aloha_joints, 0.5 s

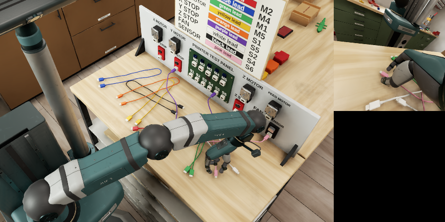R joints -69 68 43 109 -154, 279 497 20, 21 -19 -96, -66 -76 0, 13, tips 15 27 125, 15 67 125, 6 43 74. Torso joints 610. Base. Camera 525 26 1009, -45 42 -78, 69 72 -1
[-1.208, 1.189, 0.742, 1.911, -2.695, 0.14, 0.015, 0.027, 0.125, 0.015, 0.067, 0.125, 0.006, 0.043, 0.074, 0.610, 0.000, 0.000, 0.000]

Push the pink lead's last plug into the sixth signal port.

[-1.207, 1.209, 0.735, 1.897, -2.697, 0.00, 0.015, 0.032, 0.124, 0.015, 0.062, 0.125, 0.006, 0.044, 0.074, 0.610, 0.000, 0.000, 0.000]
